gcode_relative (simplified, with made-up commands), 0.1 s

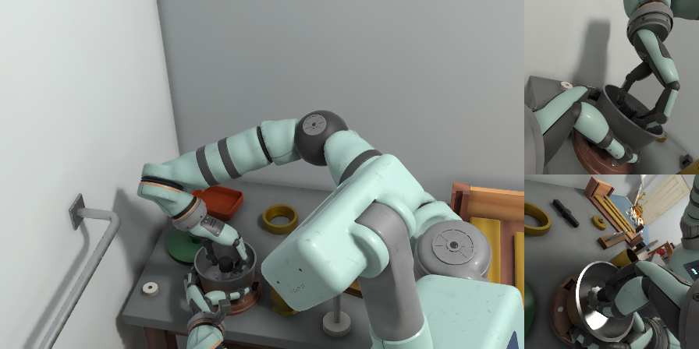R 533 -261 72, 0 1 -100, -98 -22 0, 30, tips 13 18 104, 18 61 106, 4 61 106. L 531 -246 46, -8 -98 -17, -100 8 0, 81, tips 13 13 101, 18 -98 99, 3 -96 102. Base. Camera -81 553 1072, 42 -66 -62, -86 -50 -5

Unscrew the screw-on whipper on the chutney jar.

T1 G91 G1 X0.0 Y0.0 Z0.0 A0.0 B0.1 C-11.9 S29.7
T2 G91 G1 X0.0 Y0.0 Z0.0 A0.0 B0.0 C0.0 S80.5
